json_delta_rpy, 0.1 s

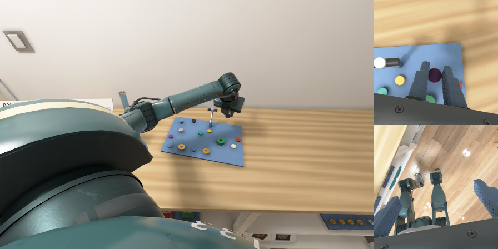R 372 -188 395, 0 0 -100, 0 -100 0, 110. L 607 327 128, 45 13 -88, 29 -96 1, 20. Base. Head 46 42. Camera 87 60 555, 52 54 -67, 72 -69 0

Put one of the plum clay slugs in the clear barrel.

{"left": {"position": {"x": -18.3, "y": 13.1, "z": 14.8}, "grip": 0.10}}
